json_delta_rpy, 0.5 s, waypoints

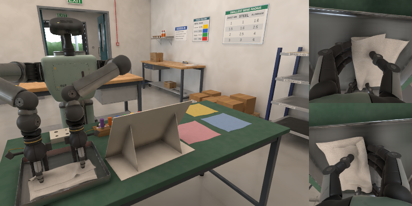R 588 -160 23, 5 2 -100, -99 -14 -5, 32, tips 0 -25 144, 23 26 146, 0 25 146, -23 26 146. L 551 -2 27, 5 1 -100, 99 13 5, 44, tips 0 32 145, 23 -30 147, 0 -30 146, -23 -30 147. Base. Camera 1372 21 537, -88 36 -30, 38 92 0

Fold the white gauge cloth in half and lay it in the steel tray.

{"right": {"position": {"x": -0.1, "y": -0.1, "z": 0.1}, "grip": 0.16, "thumb": {"thumb_x": 0.0, "thumb_y": 8.4, "thumb_z": -0.6}, "index": {"index_x": 0.0, "index_y": -4.5, "index_z": -0.1}, "middle": {"middle_x": 0.0, "middle_y": -4.7, "middle_z": -0.1}, "ring": {"ring_x": 0.0, "ring_y": -4.4, "ring_z": 0.0}}, "left": {"thumb": {"thumb_x": 0.0, "thumb_y": 0.2, "thumb_z": -0.1}, "index": {"index_x": 0.0, "index_y": 0.2, "index_z": 0.0}, "middle": {"middle_x": 0.0, "middle_y": 0.2, "middle_z": -0.1}, "ring": {"ring_x": 0.0, "ring_y": -0.3, "ring_z": -0.1}}}
